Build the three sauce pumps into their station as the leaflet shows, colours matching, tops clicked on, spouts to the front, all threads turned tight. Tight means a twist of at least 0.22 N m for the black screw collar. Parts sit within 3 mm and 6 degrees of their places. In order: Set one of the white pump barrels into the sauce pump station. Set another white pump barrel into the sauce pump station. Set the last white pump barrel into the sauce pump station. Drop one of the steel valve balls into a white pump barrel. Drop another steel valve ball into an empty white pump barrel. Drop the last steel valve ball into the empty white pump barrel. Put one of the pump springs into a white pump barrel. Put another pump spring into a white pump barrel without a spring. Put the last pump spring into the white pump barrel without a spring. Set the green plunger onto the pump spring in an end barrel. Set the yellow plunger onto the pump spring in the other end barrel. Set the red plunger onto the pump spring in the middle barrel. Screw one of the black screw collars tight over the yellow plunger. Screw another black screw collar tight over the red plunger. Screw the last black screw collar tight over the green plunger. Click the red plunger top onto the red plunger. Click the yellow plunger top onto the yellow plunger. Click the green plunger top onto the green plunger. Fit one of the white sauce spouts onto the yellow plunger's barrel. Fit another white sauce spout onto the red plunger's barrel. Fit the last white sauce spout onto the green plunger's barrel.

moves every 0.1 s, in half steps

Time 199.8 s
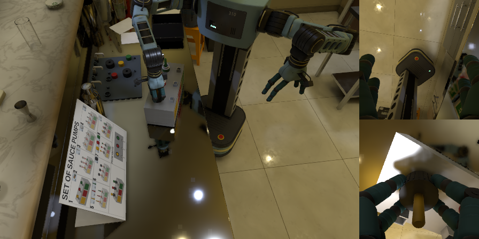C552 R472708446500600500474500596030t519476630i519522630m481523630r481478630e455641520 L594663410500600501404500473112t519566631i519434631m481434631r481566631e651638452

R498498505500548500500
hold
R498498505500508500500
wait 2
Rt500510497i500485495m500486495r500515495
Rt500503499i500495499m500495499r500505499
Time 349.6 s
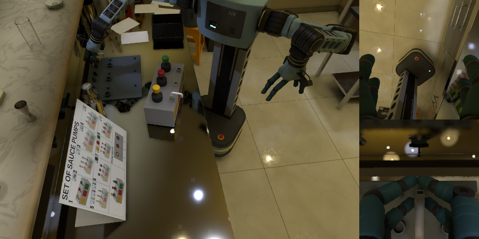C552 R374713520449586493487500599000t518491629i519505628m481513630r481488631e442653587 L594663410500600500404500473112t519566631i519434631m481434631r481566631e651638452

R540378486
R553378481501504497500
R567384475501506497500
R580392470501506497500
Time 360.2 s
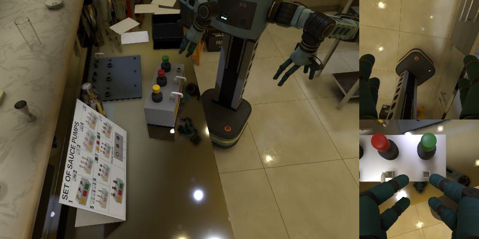C552 R504677489459591506515501599025t518479631i519521631m481521631r481479631e478618544 L609663429500600501404500473112t519566631i519434631m481434631r481566631e666638471

hold
hold
hold
R476494514500498500500
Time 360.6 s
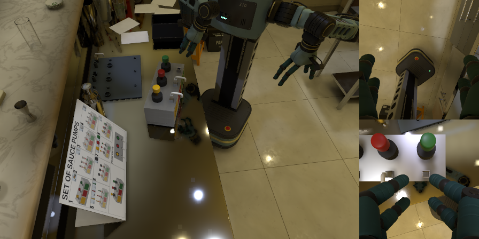C552 R505677489459591506515501599025t518479631i519521631m481521631r481479631e478618544 L609663429500600500404500473112t519566631i519434631m481434631r481566631e666638471

R450492525
R417492540500496500500
R397496550501494502500
R382500556501492502500
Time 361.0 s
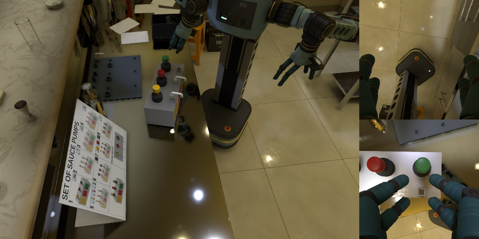C552 R490676495458591504512501599025t518479631i519521631m481521631r481479631e470619553 L609663429500600501404500473112t519566631i519434631m481434631r481566631e666638471

R379504558501492502500
R377508558501494502500e450528600
R377510558502494504500
R377510558502494504500
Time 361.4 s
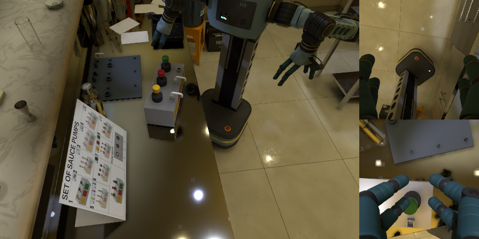C552 R468677505458591503508501600025t518479631i519521631m481521631r481479631e460625571 L609663429500600501404500473112t519566631i519434631m481434631r481566631e666638471

R378512560502492504500
R377514558499494503500
R377518558500494504500
R377518558500494504500
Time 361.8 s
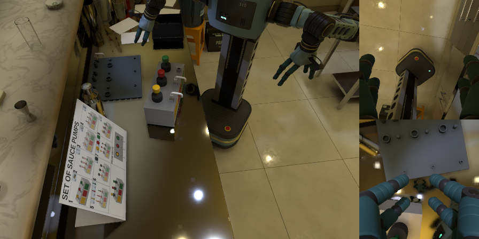C552 R447680515457590501504501600025t518479631i519521631m481521631r481479631e456633588 L609663429500600501404500473112t519566631i519434631m481434631r481566631e666638471

R379520558502492504500
R379522558502492504500
R379524558502492504500
R379526558500494504500
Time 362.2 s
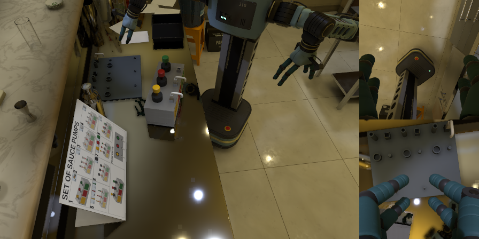C552 R425684524456590499499500600025t518479631i519521631m481521631r481479631e456642600 L609663429500600501404500473112t519566631i519434631m481434631r481566631e666638471

R379530558500494504500
R379532558500494504500
R381534557500492504500
R382538556500492504500
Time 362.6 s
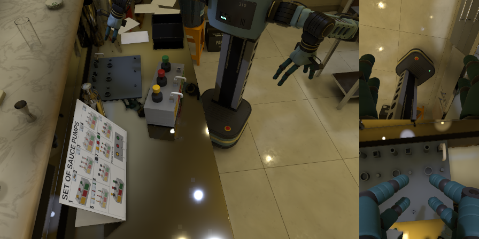C552 R404690534455589497495500600025t518479631i519521631m481521631r481479631e457648606 L609663429500600500404500473112t519566631i519434631m481434631r481566631e666638471

R384542555500492504500
R384548555500494504500
R388554554500494504500
R394562552500494504500
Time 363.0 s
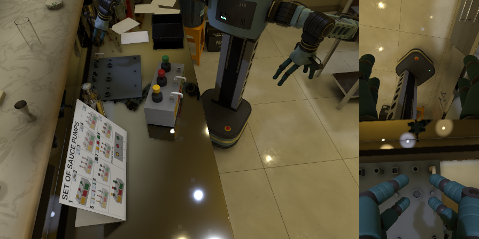C552 R384699543455589496491500600025t518479631i519521631m481521631r481479631e457649606 L609663429500600500404500473112t519566631i519434631m481434631r481566631e666638471

R401572549500494504500
R415586541
R432594534500496504500
R457586522
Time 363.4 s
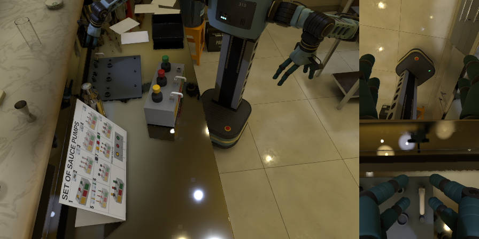C552 R370715550455589495488500599025t518479631i519521631m481521631r481479631e455651599 L609663429500600500404500473112t519566631i519434631m481434631r481566631e666638471

R480570510
R495542504
R500520500
hold
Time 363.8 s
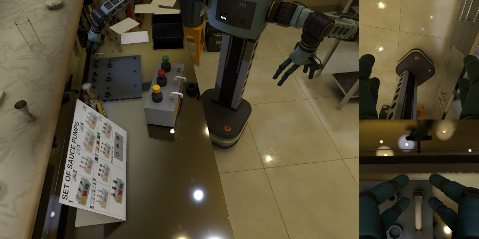C552 R368722550454588494487500599025t518479631i519521631m481521631r481479631e454653596 L609663430500600500404500473112t519566631i519434631m481434631r481566631e666638471

hold
R503498501
R503500501
R504512500
R506528498
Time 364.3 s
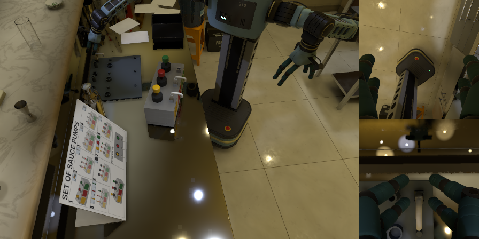C552 R368724550453588494487500599025t518479631i519521631m481521631r481479631e454653596 L609663430500600500404500473112t519566631i519434631m481434631r481566631e666638471

R504542498
R504546500
R503540501
R503530501
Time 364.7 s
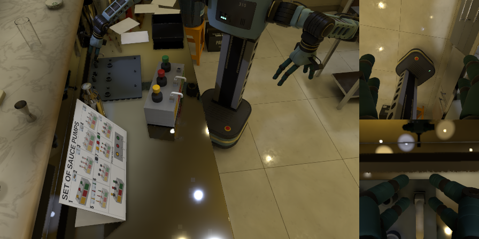C552 R368732550454588494487500599025t518479631i519521631m481521631r481479631e454655593 L609663429500600500404500473112t519566631i519434631m481434631r481566631e666638471

R503516501
hold
hold
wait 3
R504496500
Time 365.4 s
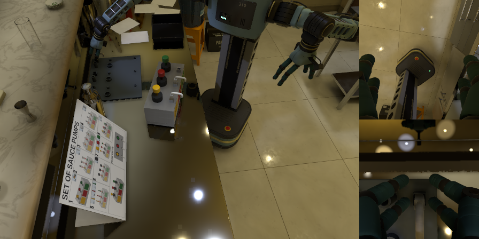C552 R368733550453588494487500599025t518479631i519521631m481521631r481479631e454656592 L609663429500600500404500473112t519566631i519434631m481434631r481566631e666638471

hold
hold
hold
Rt500505500i500494500m500495500r500505500
hold
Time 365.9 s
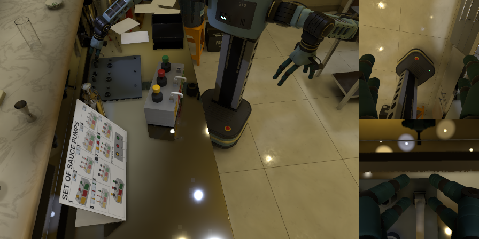C552 R369733550453588494487500599021t518482631i519519631m481519631r481481631e454656593 L609663429500600500404500473112t519566631i519434631m481434631r481566631e666638471

Rm500495500r500505500
Rt500505500i500494500m500495500r500505500
Rt500501500i500497499m500497499r500503499
Rt500505498i500492497m500492497r500508497
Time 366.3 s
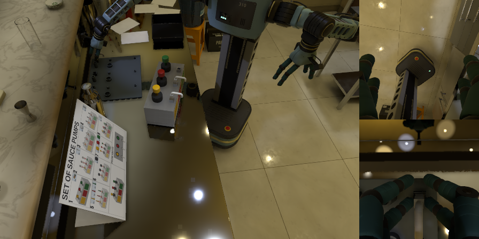C552 R369733550453588494487500599011t518486631i519513631m481514631r481486631e454656593 L609663429500600500404500473112t519566631i519434631m481434631r481566631e666638471

Rt500501500i500497499m500497499r500503499
Rt500504499i500494498m500493498r500507498
Rt500505498i500491497m500489496r500511496
Ri500492497
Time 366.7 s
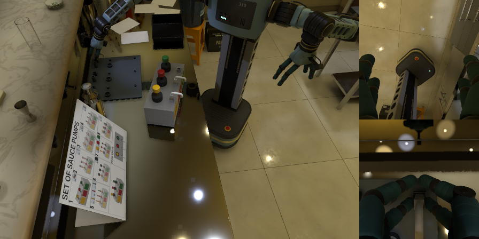C552 R369733550453588494487500599000t518491629i519506628m481513631r481487630e454656593 L609663429500600500404500473112t519566631i519434631m481434631r481566631e666638471

R503494501
R504478500
R504460500t500497501i500504501m500496499r500504499
R505450502
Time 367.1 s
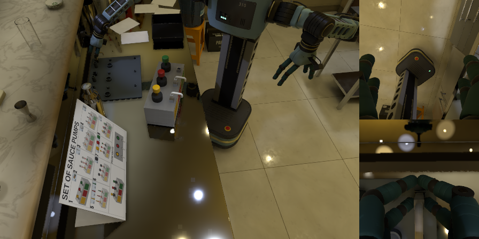C552 R369729550453588494487500599000t518490629i519506628m481513631r481487631e454655594 L609663429500600500404500473112t519566631i519434631m481434631r481566631e666638471

R503450501
R503466501t500502500i500497499m500491497r500508497
Rt500504499i500494498m500489496r500511496
R503494501
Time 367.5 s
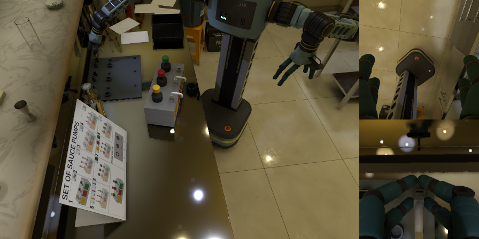C552 R369724550453588494487500599000t518491629i519505628m481513631r481487631e454653597 L609663429500600500404500473112t519566631i519434631m481434631r481566631e666638471

hold
Rt500497502i500507503m500499500r500501500
R503494501
R504472500
R506444500m500498500r500503500
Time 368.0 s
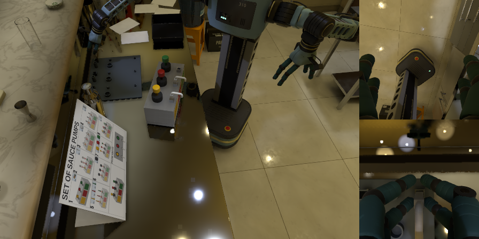C552 R369722550453588494487500599005t518489631i519510630m481514631r481486631e454653597 L609663429500600500404500473112t519566631i519434631m481434631r481566631e666638471

R514412497
R525390492
R540380486499502498500i500501500m500497499r500504499
R555380480m500496499
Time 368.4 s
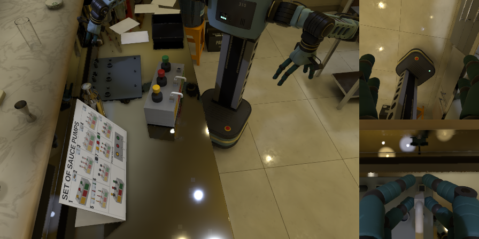C552 R373705548453588494488500599007t518488631i519511631m481514632r481487632e456650603 L609663430500600500404500473112t519566631i519434631m481434631r481566631e666638471

R568388477501504497500
R579396472501506497500m500495498
R590406468500506496500r500504498
R598416465500506496500m500495498
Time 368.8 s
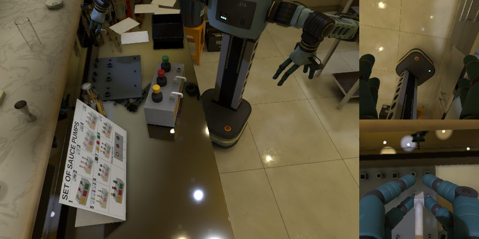C552 R385687544454589495490501600008t518488631i519512631m481513632r481487632e457649607 L609663429500600501404500473112t519566631i519434631m481434631r481566631e666638471

R605426462500506496500m500495498r500505498
R611434459500508496500e501480491
R616444457500508496500m500495498e497478486
R621452458500508496500r500506498e496474480
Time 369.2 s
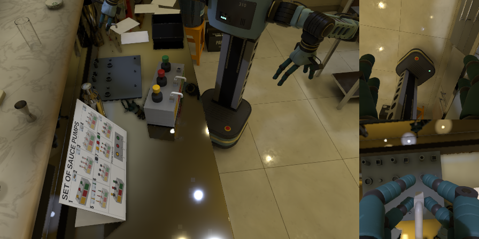C552 R404675537455589496494502600008t518488631i519512631m481513631r481487632e457647607 L609663429500600501404500473112t519566631i519434631m481434631r481566631e666638471

R623462457502508495500m500494498e495474476
R623468457501508493500e494470470
R624474454500508494500e494468464
R626480453500508494500e495464455
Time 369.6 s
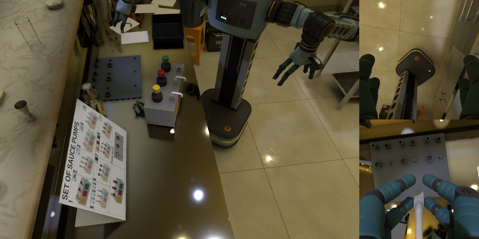C552 R425669529457590498499502600008t518488631i519512631m481513631r481487632e457642603 L609663429500600500404500473112t519566631i519434631m481434631r481566631e666638471

R628488453500508496500r500507497e496460448
R628494455500508496500m500493497
R628502455500508494500
R626508455500508494500
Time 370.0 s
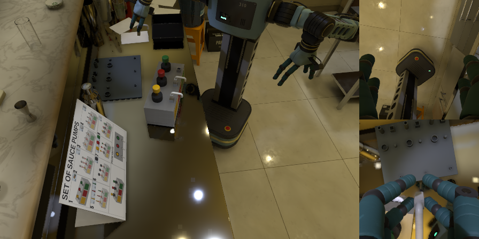C552 R447667520458591500504502600008t518488631i519512631m481513631r481487631e456635594 L609663429500600500404500473112t519566631i519434631m481434631r481566631e665638471

R626516455500508494500r500507497
R626522455500508494500e510460418
R625532456500508494500r500508497e515462414
R621540458500508494500m500492497e520468410
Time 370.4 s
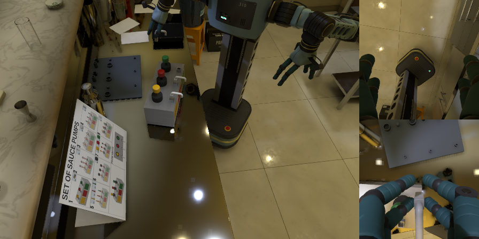C552 R469671512460592502509502600008t518488631i519512631m481513631r481487631e458629580 L609663429500600500404500473112t519566631i519434631m481434631r481566631e666638471

R617552459500506494500
R610564462498506494500
R597580467498506494500
R578590475
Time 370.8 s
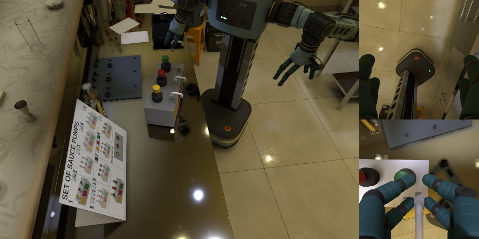C552 R488681505462592503513502599008t518488631i519512631m481513631r481487631e462626563 L609663429500600500404500473112t519566631i519434631m481434631r481566631e666638471

R554588485m500491497r500509498
R531574492
R514546498
R505522502r500509497
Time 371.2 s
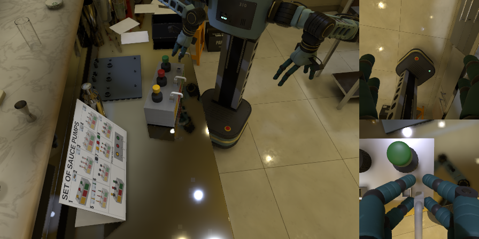C552 R495694502462593503514502599008t518488631i519512631m481513631r481487632e464630555 L609663429500600501404500473112t519566631i519434631m481434631r481566631e666638471

hold
Rm500490497r500509496
R499500503
hold
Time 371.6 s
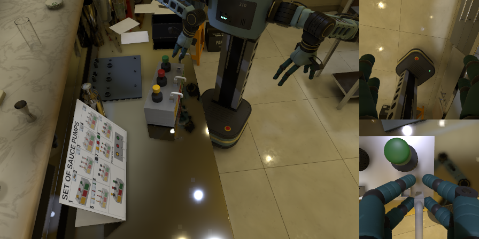C552 R496695503463593503514502599008t518488631i519512631m481513632r481487632e463630555 L609663429500600500404500473112t519566631i519434631m481434631r481566631e666638471

hold
R497500503m500490496r500510496
R497502503
hold
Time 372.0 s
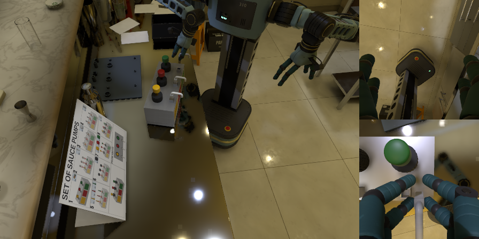C552 R495695503463593503514502599008t518488631i519512631m481513632r481487632e463631555 L609663429500600501404500473112t519566631i519434631m481434631r481566631e666638471

R499500503
Rm500489495
Rr500510495
hold
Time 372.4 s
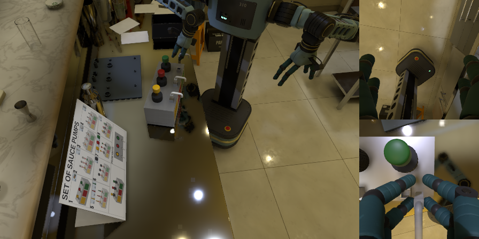C552 R495695503463593503514502599008t518488631i519512631m481512631r481487631e463631556 L609663429500600501404500473112t519566631i519434631m481434631r481566631e666638471

Rr500511495
R498500494499502498500
R495504478500504494500
R493508466498504490500e506504487
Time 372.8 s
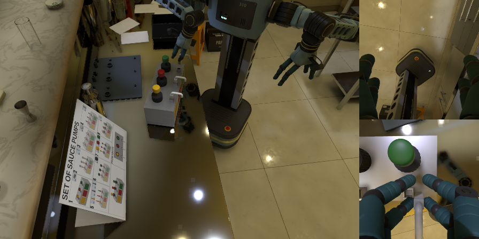C552 R495696500465594503516502599008t518488631i519512631m481512631r481487631e463631555 L609663429500600500404500473112t519566631i519434631m481434631r481566631e666638471

R492514464498502490500r500512496
R493512473499502492500
hold
Rr500512495
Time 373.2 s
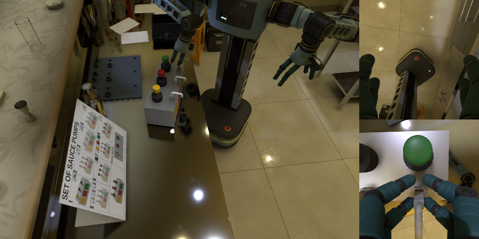C552 R494698495469595504517501599008t518488631i519512631m481512631r481487631e464632553 L609663429500600501404500473112t519566631i519434631m481434631r481566631e666638471

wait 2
Rr500512495
hold
R499500503m500488495r500513495
R499502503498498501500
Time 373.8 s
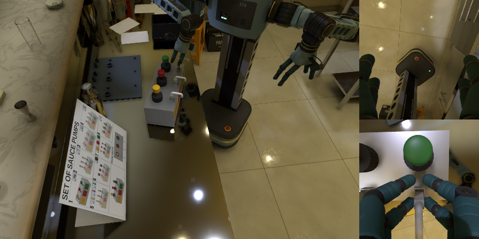C552 R494698495469595503517502599008t518488631i519512631m481513631r481487631e464632553 L609663429500600501404500473112t519566631i519434631m481434631r481566631e666638471

R499506503
R499510503
R499512503500500500500
R499510503
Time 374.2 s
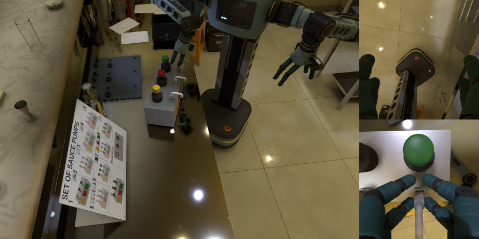C552 R494699495469595503516502599008t518488631i519512631m481513631r481487631e464633553 L609663429500600501404500473112t519566631i519434631m481434631r481566631e666638471

R499506503
hold
hold
Rm500487495
hold
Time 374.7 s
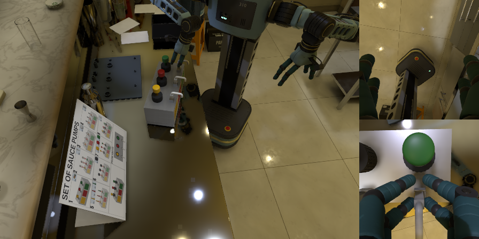C552 R494700495469595503516502599008t518488631i519512631m481513631r481487631e464633553 L609663429500600501404500473112t519566631i519434631m481434631r481566631e666638471

R499502503
R499508503r500514494
R499516503
R501516502
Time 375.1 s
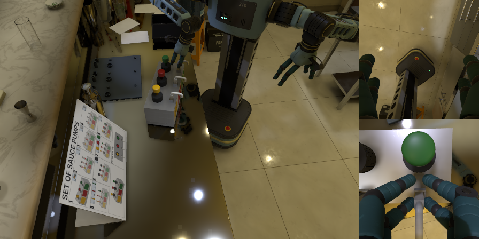C552 R494701495469595503516502599008t518488631i519512631m481513631r481487631e464634553 L609663429500600501404500473112t519566631i519434631m481434631r481566631e666638471

R501512502
R501506502
hold
hold
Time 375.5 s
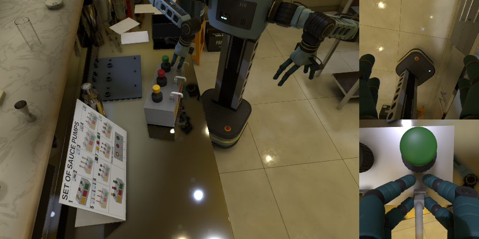C552 R494703495469595503516502599008t518488631i519512631m481513631r481488631e464634552 L609663429500600501404500473112t519566631i519434631m481434631r481566631e666638471

hold
R499500503t500491500i500509500m500496496r500504496
Rm500498496r500503496
Rm500499496r500501496
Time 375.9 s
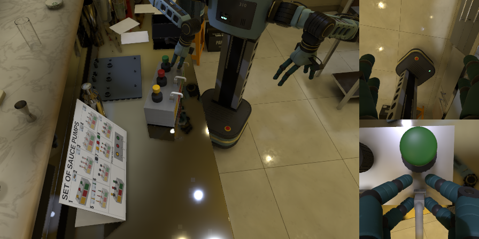C552 R494703495469595503516502599019t518482631i519517631m481514630r481487630e464634552 L609663429500600501404500473112t519566631i519434631m481434631r481566631e666638471

Rm500500498r500500498
Rm500501499r500499499
Rm500502500r500498500
Rm500503501r500497501
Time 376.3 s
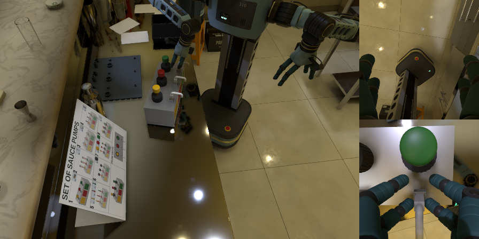C552 R494703495469595503516502599025t518479631i519521631m481515628r481485628e464634552 L609663429500600501404500473112t519566631i519434631m481434631r481566631e666638471

Rm500504502r500495502
Rm500505502r500495502
Rm500504502r500495502
hold
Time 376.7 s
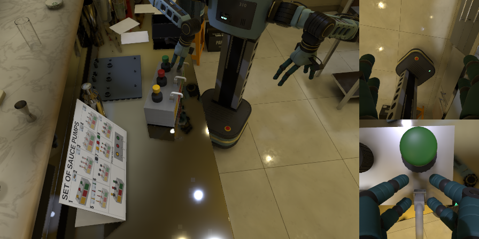C552 R494703495469595503516502599025t518479631i519521631m481520631r481480630e464634552 L609663429500600501404500473112t519566631i519434631m481434631r481566631e666638471

hold
R500476504
R500450504
R502420504
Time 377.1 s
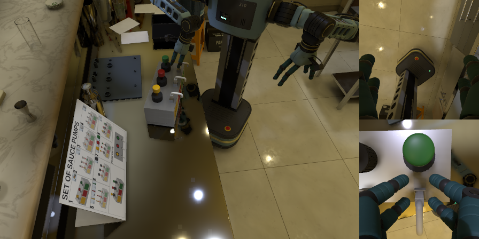C552 R494698495469595503516502599025t518479631i519521631m481521631r481479631e464633553 L609663429500600501404500473112t519566631i519434631m481434631r481566631e666638471

R503400503
R513390501
R523394499
R532416498e526460489
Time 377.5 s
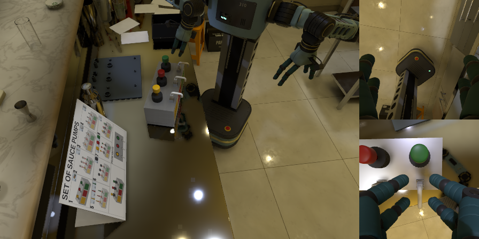C552 R496680495469595502516503599025t518479631i519521631m481521631r481479631e465627554 L609663429500600501404500473112t519566631i519434631m481434631r481566631e666638471

R531440496
R521466498
hold
hold
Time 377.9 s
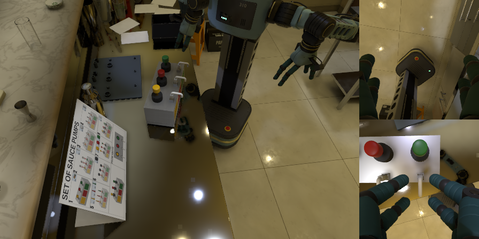C552 R500674494469595503516502599025t518479631i519521631m481521631r481479631e469622553 L609663429500600501404500473112t519566631i519434631m481434631r481566631e666638471

hold
hold
hold
hold
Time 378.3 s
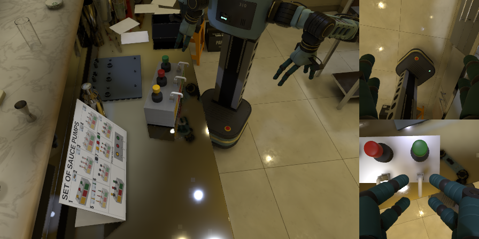C552 R500674494469595503516502599025t518479631i519521631m481521631r481479631e469622553 L609663429500600501404500473112t519566631i519434631m481434631r481566631e666638471

hold
hold
hold
hold
